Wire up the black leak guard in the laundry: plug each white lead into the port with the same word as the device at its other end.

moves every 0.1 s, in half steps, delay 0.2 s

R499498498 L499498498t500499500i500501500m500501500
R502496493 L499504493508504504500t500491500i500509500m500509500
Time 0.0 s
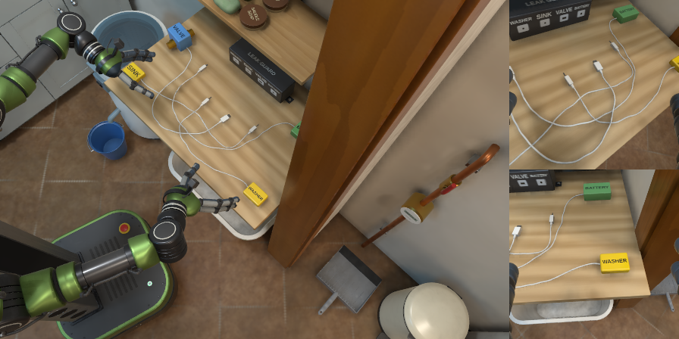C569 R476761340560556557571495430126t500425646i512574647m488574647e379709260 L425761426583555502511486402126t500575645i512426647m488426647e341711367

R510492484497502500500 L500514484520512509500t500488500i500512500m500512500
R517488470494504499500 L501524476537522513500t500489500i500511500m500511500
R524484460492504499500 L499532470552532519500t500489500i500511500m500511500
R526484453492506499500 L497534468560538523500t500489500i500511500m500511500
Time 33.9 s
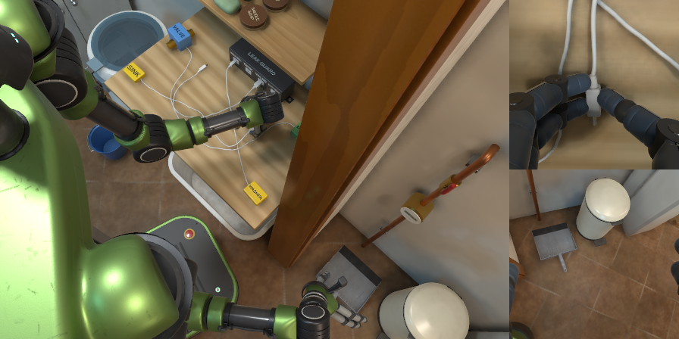C569 R561783270564576506546468417126t500425646i512574647m488574647e449747263 L502811410500600500434500575005t500511644i512489646m488489646e433745366

hold
hold
hold
L497498500
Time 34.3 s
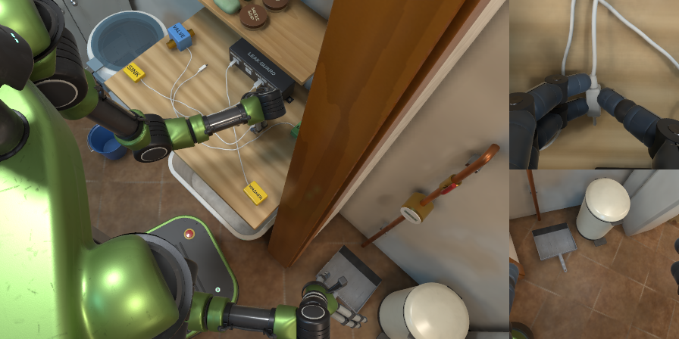C569 R561783270564577506546468417126t500425646i512574647m488574647e449747263 L503807410500600500434500575005t500511644i512489646m488489646e434744366

hold
L487492519
L471482553
L454480585500502500500
L442486605500504500500
L435494613501506502500
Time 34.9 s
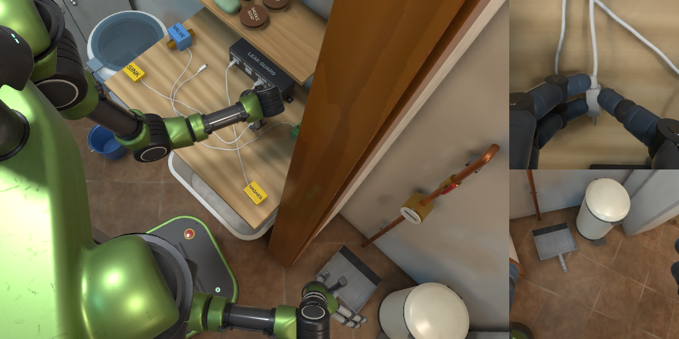C569 R562783270564577506546468417126t500425646i512574647m488574647e449747263 L501806413500600500434500575005t500511644i512489646m488489646e433745367

L432500616
L441502614501504502500
L456504610501504502500
L480504598
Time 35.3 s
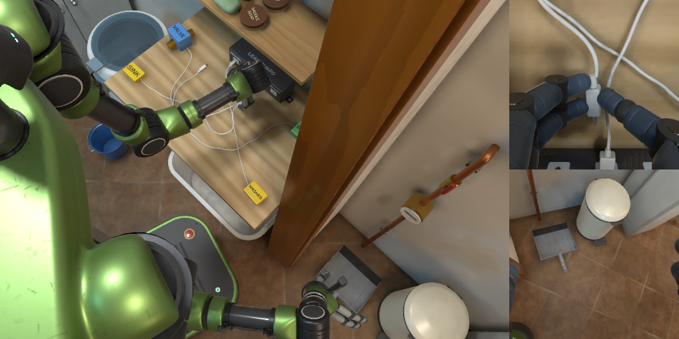C569 R561783270564576506546468417126t500425646i512574647m488574647e449747263 L491805433500600499436500577005t500511644i512489646m488489646e431745371

L504508577503504500500
L522508557
L528508539
L522504523
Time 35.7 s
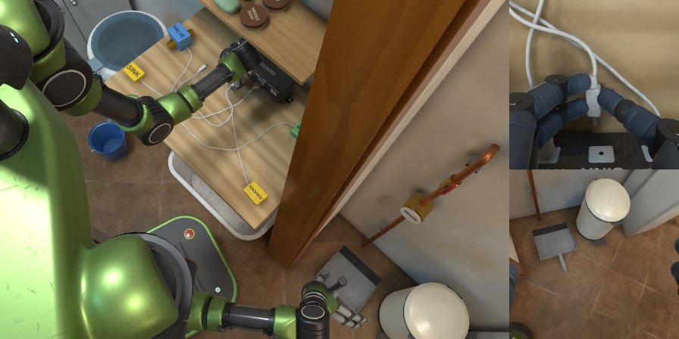C569 R561783270564576506546468417126t500425646i512574647m488574647e449747263 L486806451499600499437500578005t500511644i512489646m488489646e434742379

L512500511
L503498503500500500500
L500498500
hold
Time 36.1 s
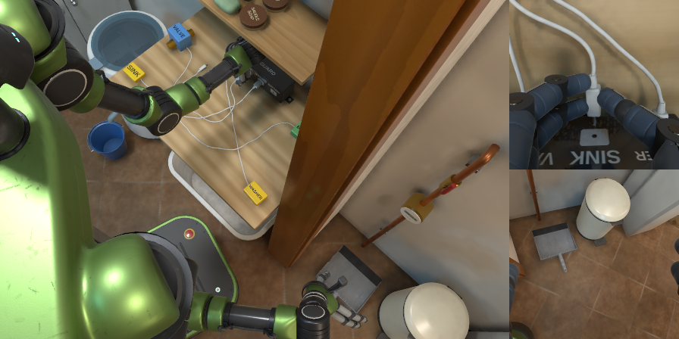C569 R562783270564577506546468417126t500425646i512574647m488574647e449747263 L490807456499600500438499578005t500511644i512489646m488489646e439739384

hold
L504498502
L508498506499500498500
L510498509t500482491m500517492
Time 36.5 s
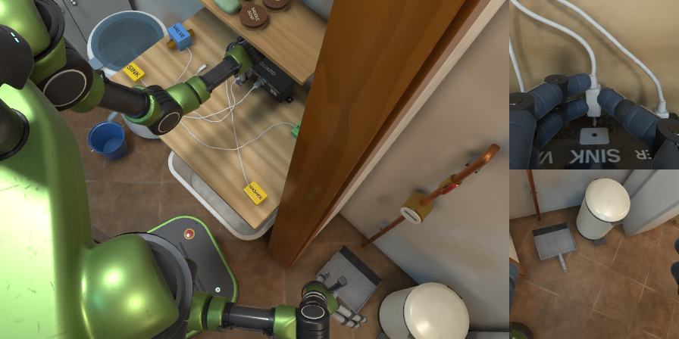C569 R561783270564576506546468417126t500425646i512574647m488574647e449747263 L490807456499600500438499578005t500511644i512489646m488489646e439739384

L508498509
L506500508
L508498509
L510498509
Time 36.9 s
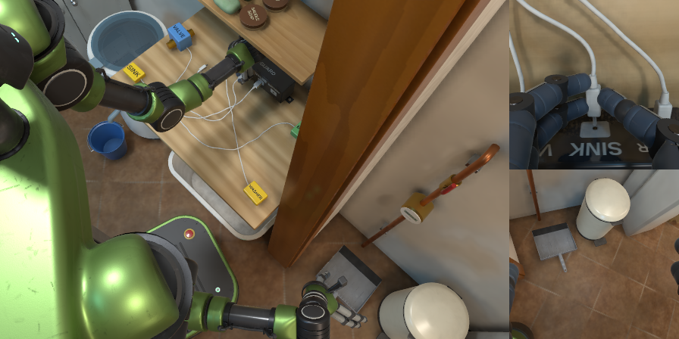C569 R561783270564576506546468417126t500425646i512574647m488574647e449747263 L492807458499600499438500578005t500511644i512489646m488489646e441738386

L510498509
L512498511
L514498514
L516496516
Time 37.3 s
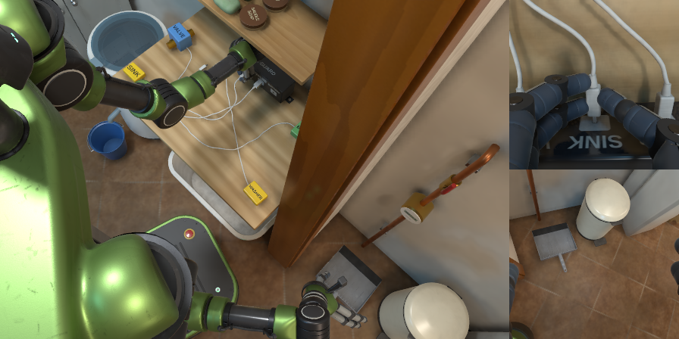C569 R561783270564576506546468417126t500425646i512574647m488574647e449747263 L493807459499600499438500578005t500511644i512489646m488489646e442737388

L516496516
L516496516i500518491
L510496512
L501498502
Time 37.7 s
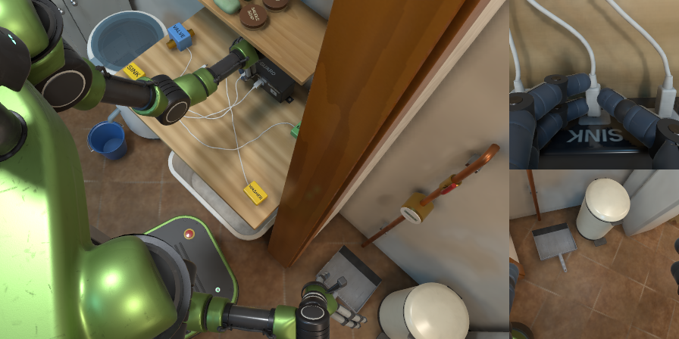C569 R561783270564576507546468417126t500425646i512574647m488574647e449747263 L495807461499600499438500578005t500511644i512489646m488489646e445735390

L495496497
L493496495
hold
Lt500488495i500514494m500513494
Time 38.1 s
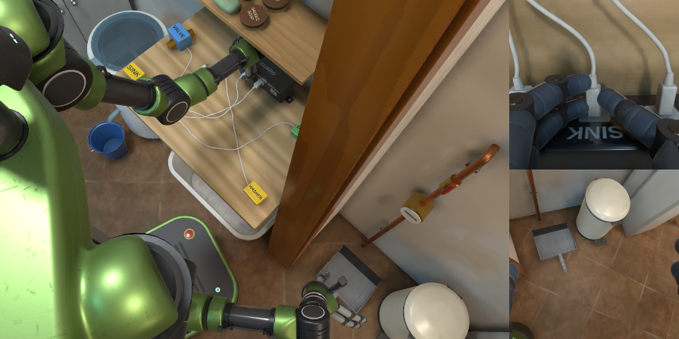C569 R562783270564577506546468417126t500425646i512574647m488574647e449747263 L495807461499600499438500578005t500511644i512489646m488489646e445735390

Lt500489496i500513495m500512495
Lt500488495i500514494m500513494
L497498497t500489496i500511496m500510496
Lt500496499i500504499m500504499
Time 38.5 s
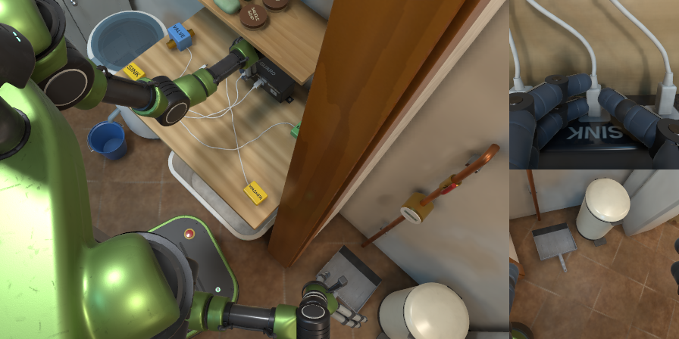C569 R562783270564576506546468417126t500425646i512574647m488574647e449747263 L495807461500600499438500579006t500512645i512489646m488489646e444736389

L499498498t500501500i500499500m500499500
Lt500502500i500498500m500498500
L496498495t500503499i500497499m500497499
L483488483t500504499i500496499m500496499
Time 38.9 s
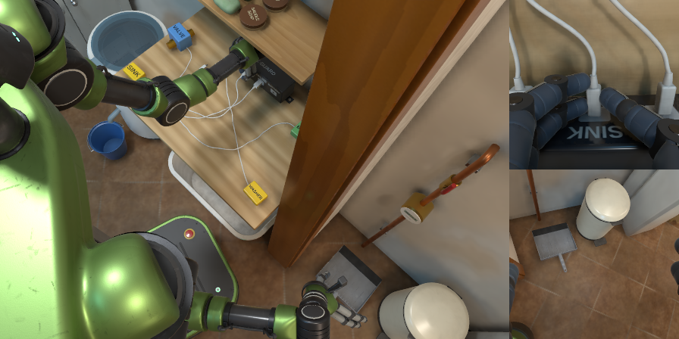C569 R561783270564576506546468417126t500425646i512574647m488574647e449747263 L495807461499600499438500578008t500513645i512488647m488488647e444736389

L462480469t500506500i500494500m500494500
L429480473t500504501
L400488489500496500500t500503501
L383494519500494500500
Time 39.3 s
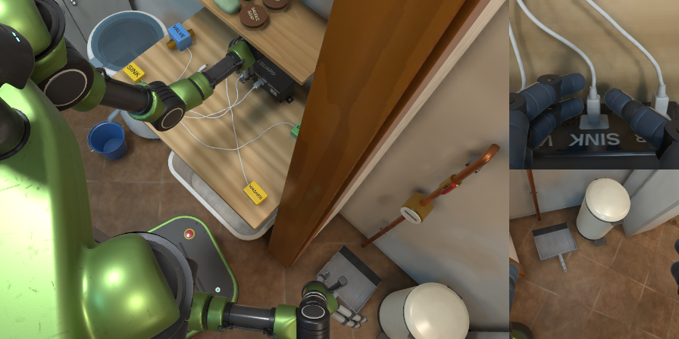C569 R562783270564577506546468417126t500425646i512574647m488574647e449747263 L491805458499600499438500578018t500518645i512483646m488483646e441738386

L381500544500494500500i500499500
L389504558502494499500
L398510559
L413512549503496500500
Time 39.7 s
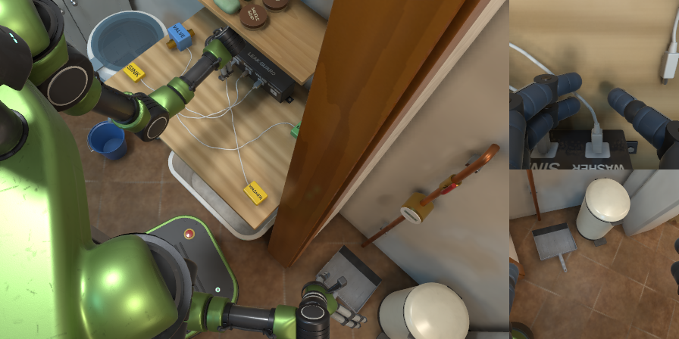C569 R561783270564576507546468417126t500425646i512574647m488574647e449747263 L471804462500600499436501577022t500520645i512481646m488481646e430743381

L430514537
L455510521501498502500
L479504509
L494500502
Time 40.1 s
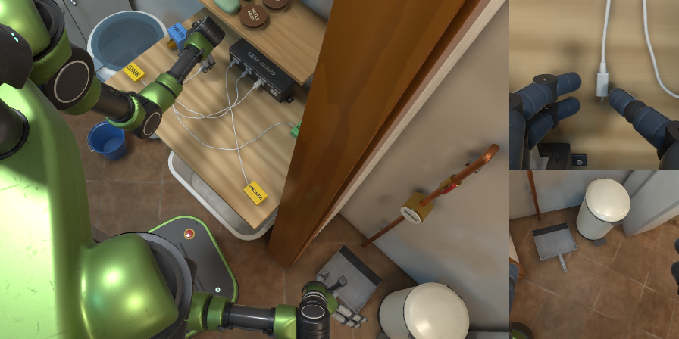C569 R561783270564576506546468417126t500425646i512574647m488574647e449747263 L457807470500600500434500575022t500520645i512481646m488481646e425743382

hold
hold
L503514497
L506528501
L506534501
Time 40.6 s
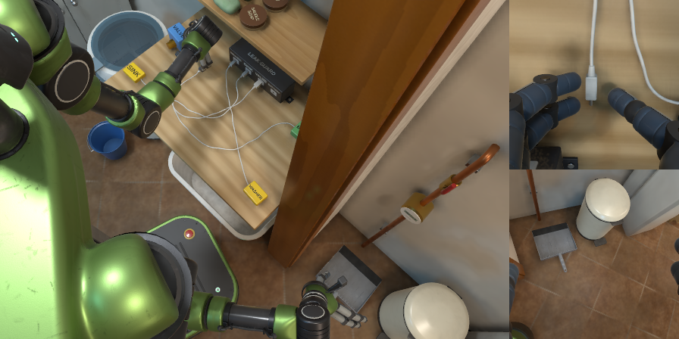C569 R561783270564576506546468417126t500425646i512574647m488574647e449747263 L455807471500600500434500575022t500520645i512481646m488481646e424743383

L503530500502502499500
L502522499
L499516498
L499508498
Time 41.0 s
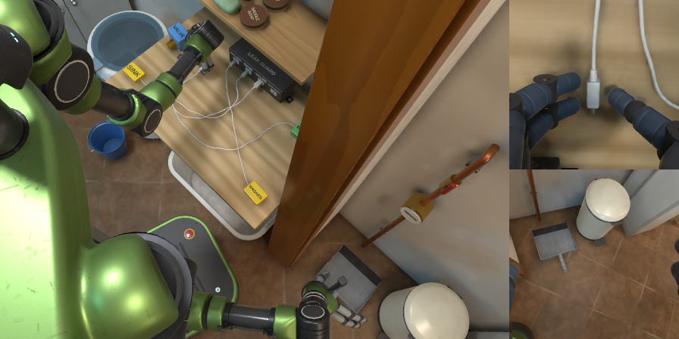C569 R561783270564576506546468417126t500425646i512574647m488574647e449747263 L456812471500600500434500575022t500520645i512481646m488481646e425743384

hold
hold
Lt500496500i500504500m500503500
Lm500504500
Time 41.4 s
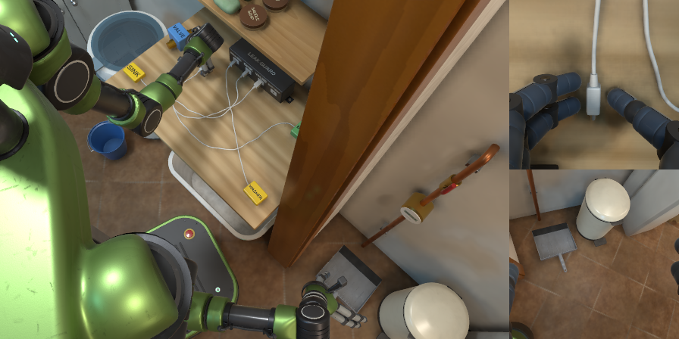C569 R561783270564576506546468417126t500425646i512574647m488574647e449747263 L456815471500600500434500576022t500520645i512481646m488481646e425743384

Lt500495500i500504500
Lt500495500i500505500m500504500
Lt500495500m500504500
Lt500495500i500505500m500504500
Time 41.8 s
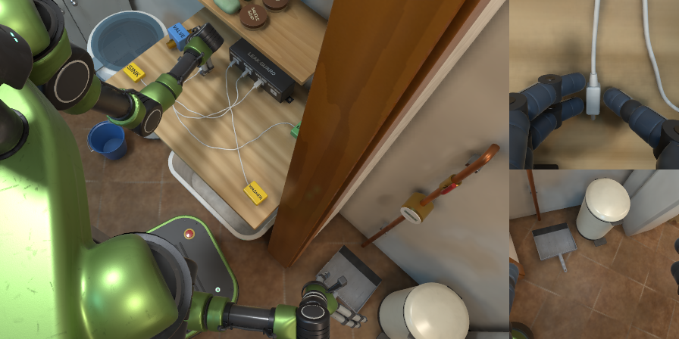C569 R561783270564576506546468417126t500425646i512574647m488574647e449747263 L456815471500600501434500576014t500516645i512485646m488485646e425743384

Lt500500501i500501500m500504500
Lt500496498i500503499m500502499
L499502498t500488494i500509496m500508496
Lt500480490i500515493m500514494
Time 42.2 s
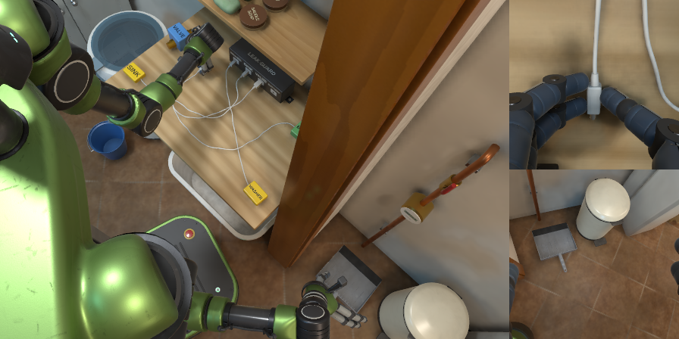C569 R561783270564576506546468417126t500425646i512574647m488574647e449747263 L456814471500600501434500576009t500514646i512487647m488488647e425743384

L499500498t500479489i500517492m500516493
L499492498t500481490
L499484498t500484492i500515494m500514494
L500474500t500488495i500512495m500511496
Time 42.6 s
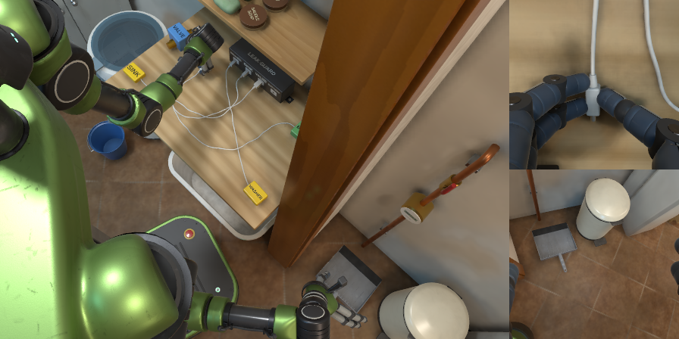C569 R561783270564576506546468417126t500425646i512574647m488574647e449747263 L456815471500600500434500576005t500511644i512488646m488489646e425743384

L500468500
L501466502
L503470503
L503480503
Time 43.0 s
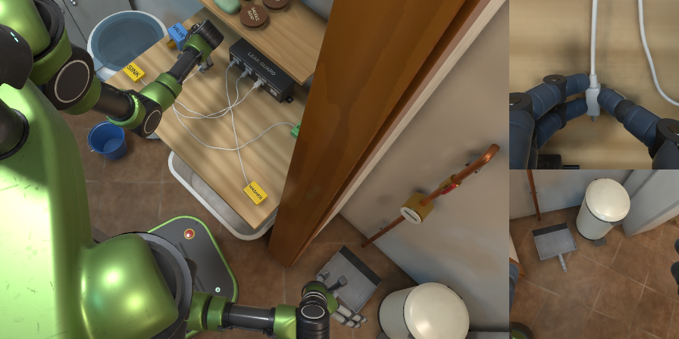C569 R561783270564576506546468417126t500425646i512574647m488574647e449747263 L457810471500600501434500576006t500511644i512488646m488488646e425743384

hold
hold
hold
L528486474
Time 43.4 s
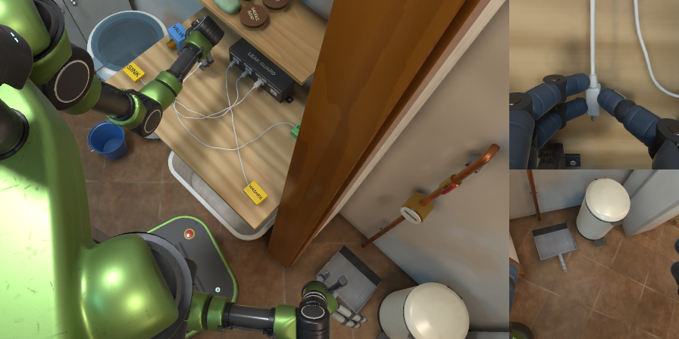C569 R561783270564576506546468417126t500425646i512574647m488574647e449747263 L457807472500600500435500576006t500511644i512488646m488488646e425743384

L557478450
L582478427
L590488420498502501500
L594496416t500486493i500514494m500513494
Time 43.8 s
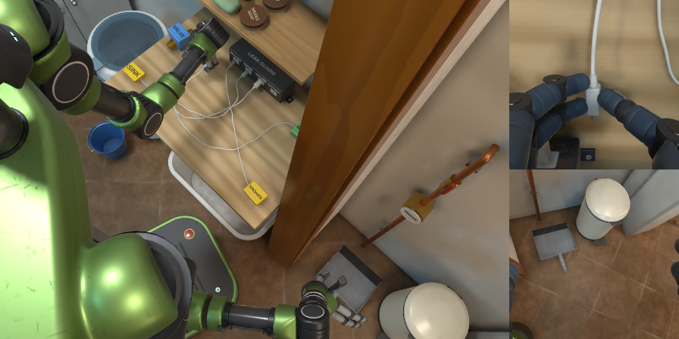C569 R561783270564576506546468417126t500425646i512574647m488574647e449747263 L463805467500600501434500576006t500511644i512488646m488488646e426743382

L596500418t500484492i500515493m500514493
L594500416t500482491i500517493m500516493
L594500416499502498500t500484493i500515494m500514494
L594500416t500482491i500517492m500515493
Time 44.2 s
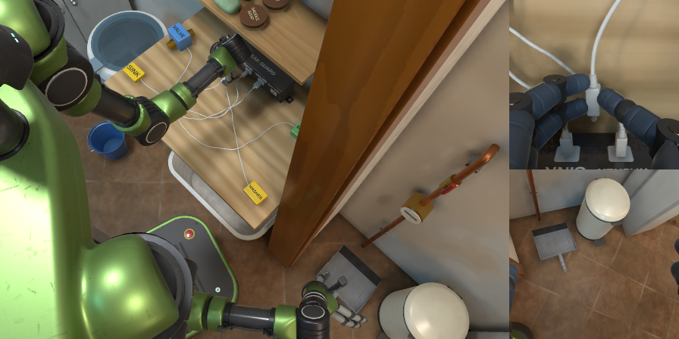C569 R561783270564576506546468417126t500425646i512574647m488574647e449747263 L480805453500600500435499576006t500511644i512488646m488489646e430743378

L594500419t500484493i500515493m500514494
L589500429t500483492i500516493
L584502441t500488495i500512495m500511495
L571504467
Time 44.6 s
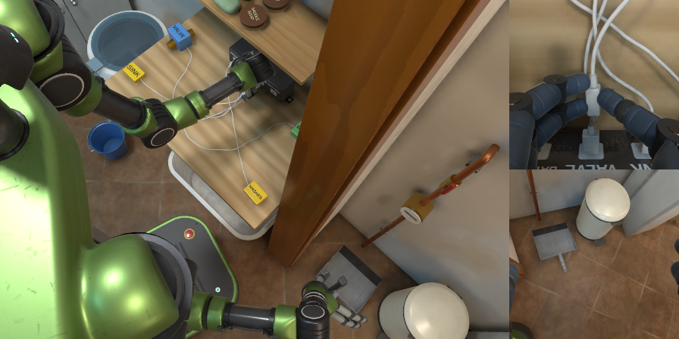C569 R561783270564576506546468417126t500425646i512574647m488574647e449747263 L497805438500600500436500577005t500511644i512488646m488489646e436742376

L559506490
L546506509t500487494
L532506517t500488495
L517504514
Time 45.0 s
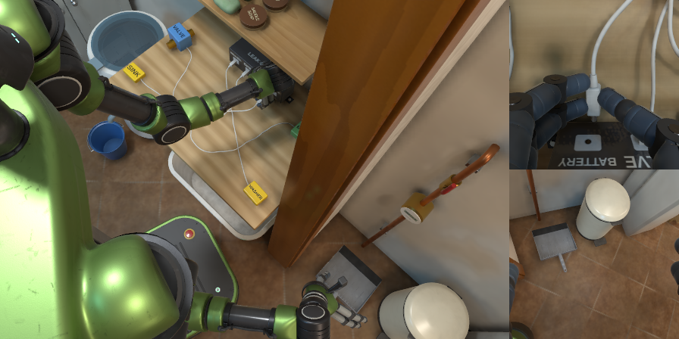C569 R562783270564577506546468417126t500425646i512574647m488574647e449747263 L509806433500600500436500577006t500511644i512488646m488489646e445739377

L505500506
hold
hold
hold
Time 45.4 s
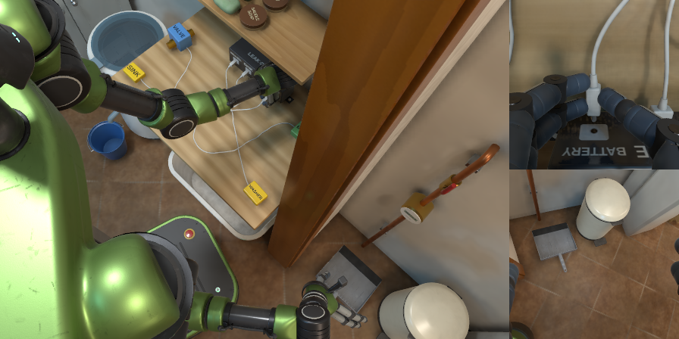C569 R562783270564577506546468417126t500425646i512574647m488574647e449747263 L513807435500600500436500577006t500512644i512488646m488489646e450736380

L505500506498502501500
L509502511498504501500
L511502514
L509500511
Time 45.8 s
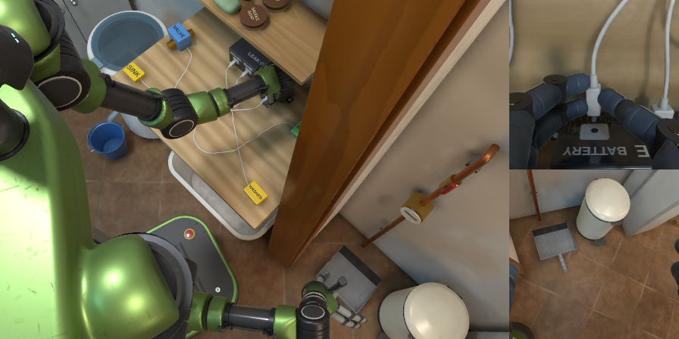C569 R561783270564576506546468417126t500425646i512574647m488574647e449747263 L513807435500600499436500577006t500512644i512488646m488489646e450736380

L508498509
L508498509
L508498509
L509498508500500500500
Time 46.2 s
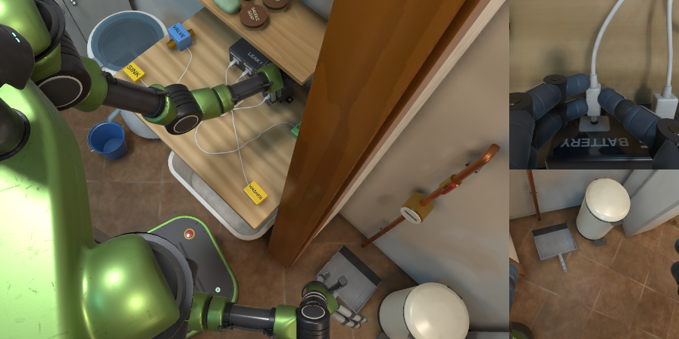C569 R562783270564576506546468417126t500425646i512574647m488574647e449747263 L515807437499600499437500578006t500512644i512488646m488489646e453734382

L510498509t500486494i500514494m500512495
L512498511t500484492i500516493m500514494
L514498514t500482491i500517492m500515493
L516496516502500499500
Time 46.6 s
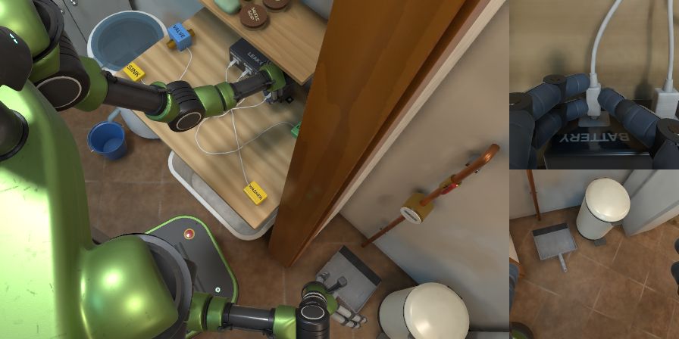C569 R561783270564576507546468417126t500425646i512574647m488574647e449747263 L516807438499600499437500578006t500511644i512488646m488489646e455732383

Li500518492
L508498509
L501496502
L496496495
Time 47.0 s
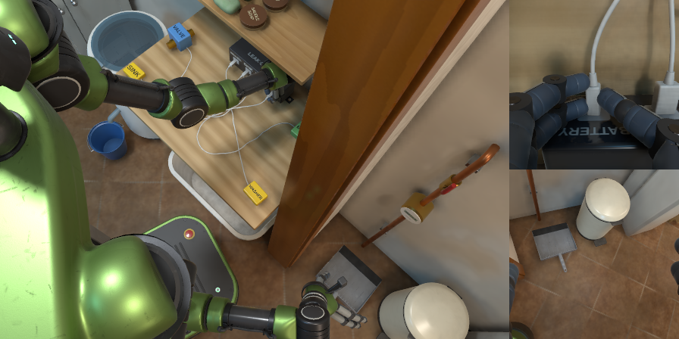C569 R561783270564576507546468417126t500425646i512574647m488574647e449747263 L517807440498600498437500578006t500511644i512488646m488489646e457730385

L495496494
hold
Lt500485493i500515493m500513494
Lt500489496i500512495m500510496
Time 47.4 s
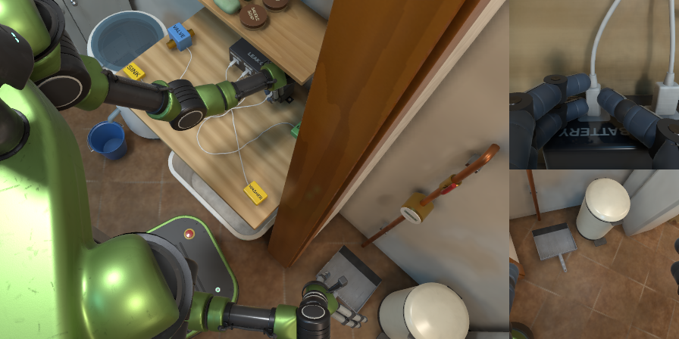C569 R562783270564577506546468417126t500425646i512574647m488574647e449747263 L517807439499600499437500578005t500511644i512489646m488489646e456732384

Lt500488495i500513494m500511495
Lt500489495i500511495m500509496
L497498500t500496499i500504499m500503499
Lt500501500i500499500m500499500
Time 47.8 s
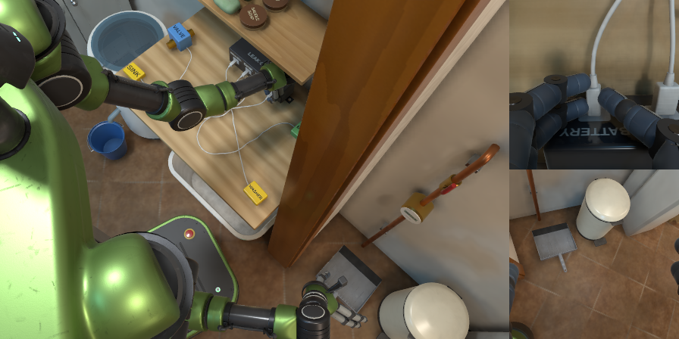C569 R562783270564576506546468417126t500425646i512574647m488574647e449747263 L517807439499600499437500578006t500512645i512489646m488489646e455732384

L499498498t500502500i500498500m500498500
L496498495t500503500i500497500m500497500
L483490483t500504500i500496500m500496500
L463480465t500513500i500488500m500488500
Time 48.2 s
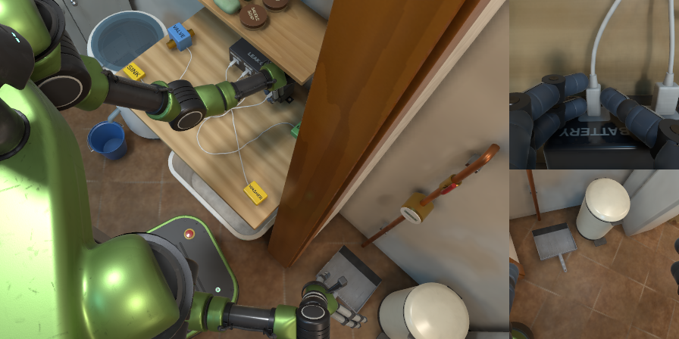C569 R561783270564576506546468417126t500425646i512574647m488574647e449747263 L517807439499600499437500578010t500514645i512487646m488487646e456732384

L443476444503500497500t500520500i500480500m500480500
L426478426506498492500t500518500m500482500
L419474421514496483500
L423464426522494476500i500495500m500495500
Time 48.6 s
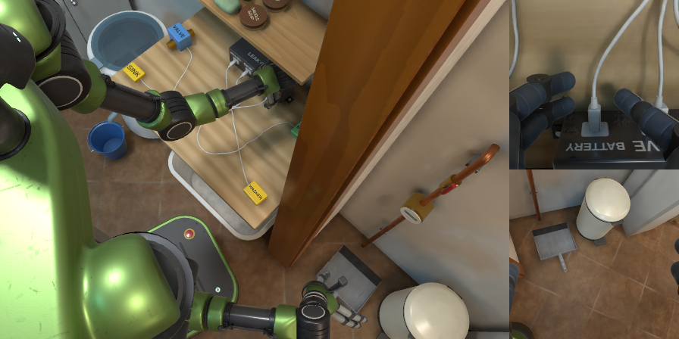C569 R562783270564577506546468417126t500425646i512574647m488574647e449747263 L511804433500600500437500578040t500529645i512472647m488473646e448737379

L430454431527492470500
L434446436528490469500
L436444439530490467500
L440444440528492469500
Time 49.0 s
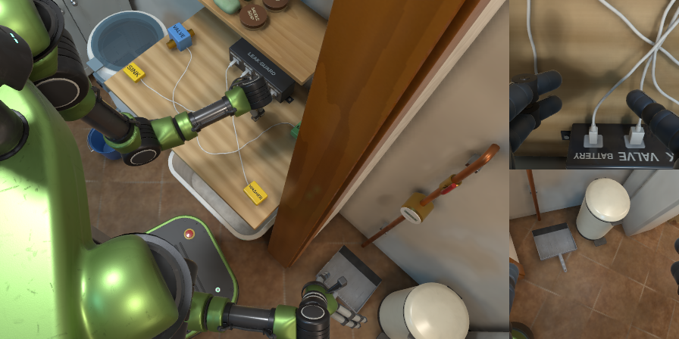C569 R561783270564576506546468417126t500425646i512574647m488574647e449747263 L498798420515598514434499575054t500536645i512465647m488465646e426746365

L445450447527492470500
L453456453522494474500
L469472472514496483500
L484486487
